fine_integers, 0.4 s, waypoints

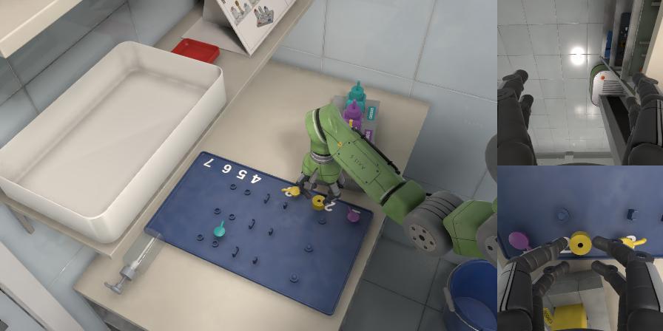R 445 -348 898, 0 -1 -100, 100 6 0, 30, tips 18 -23 147, 18 23 147, -18 23 146, -18 -23 147. L 468 360 1043, 0 0 -100, 0 -100 0, 126, tips 18 74 147, 18 -74 147, -18 -74 147, -18 74 147. Base. Camera 189 321 1873, 37 -52 -77, -86 -51 -7
44509,-34774,89825,21558,22832,-99,3008,1817,-2282,14655,1842,2326,14688,-1842,2303,14644,-1842,-2310,14661,46767,35984,104287,-31409,8,14,12610,1842,7401,14657,1842,-7408,14653,-1842,-7408,14653,-1842,7409,14653,0,0,0

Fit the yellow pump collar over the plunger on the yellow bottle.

44584,-34689,85994,21505,22895,-40,2999,1817,-2252,14727,1842,2332,14695,-1842,2306,14699,-1842,-2301,14666,46752,36000,104295,-31408,8,-1,12610,1842,7401,14657,1842,-7408,14653,-1842,-7408,14653,-1842,7409,14653,-3,11,-1
